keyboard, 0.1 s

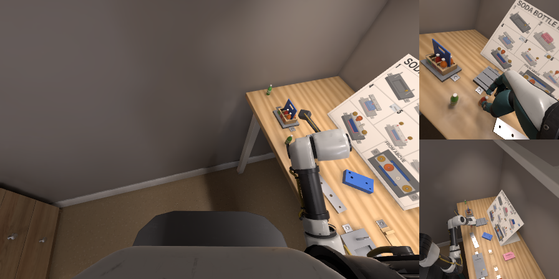R 367 558 337, -6 98 21, 87 -6 49, 9, tips 15 30 124, 16 63 125, 7 44 74, -10 40 66, -21 39 59. Base. Camera 615, 0 83 55, 100 0 0

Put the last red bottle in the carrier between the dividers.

> x7 thumb 0 3 0 index 0 -2 0
